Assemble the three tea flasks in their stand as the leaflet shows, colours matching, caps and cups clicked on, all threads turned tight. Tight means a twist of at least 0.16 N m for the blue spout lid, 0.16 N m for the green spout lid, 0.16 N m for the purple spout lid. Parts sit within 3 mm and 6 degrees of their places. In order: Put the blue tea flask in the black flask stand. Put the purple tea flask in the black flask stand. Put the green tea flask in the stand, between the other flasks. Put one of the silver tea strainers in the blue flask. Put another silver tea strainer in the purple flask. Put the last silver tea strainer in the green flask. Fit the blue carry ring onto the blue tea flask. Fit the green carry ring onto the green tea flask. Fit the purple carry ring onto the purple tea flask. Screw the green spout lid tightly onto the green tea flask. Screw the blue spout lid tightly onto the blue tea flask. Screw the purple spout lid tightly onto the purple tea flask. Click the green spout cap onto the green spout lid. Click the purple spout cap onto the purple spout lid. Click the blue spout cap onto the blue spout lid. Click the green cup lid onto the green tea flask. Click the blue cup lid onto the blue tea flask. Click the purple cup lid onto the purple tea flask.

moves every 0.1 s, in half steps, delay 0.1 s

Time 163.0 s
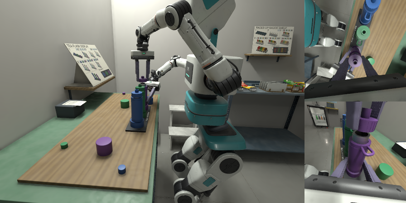C519 R482579471465550421408500540057e549523582 L482546473500600500406500465050e519468409

L500518500
L500512500500506500500
L500506500500534500500
L498502500500566500500
L498502500500590500500
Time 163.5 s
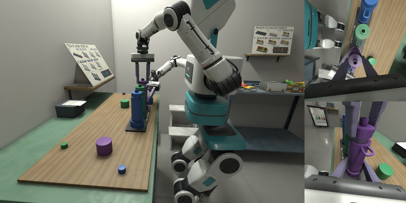C519 R482579472465550421408500540057e549523582 L483549474500600500403500475050e518469408

L500502500500604502500
R500500498500500500500 L500502500500608502500e476516485
L498502500500610500500
L498502500500610500500
R500500500 L498502500500608500500
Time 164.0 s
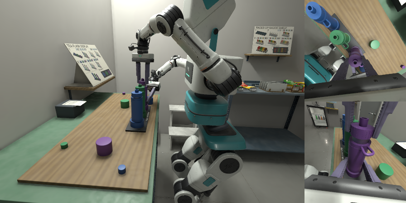C519 R481579471465550421408500540057e549523582 L483549474500600500424501565050e510474405

L500502500500608500500
L500502500502608500500
L500502500502608500500
L500502500500608500500e484520493
L498502500500608500500
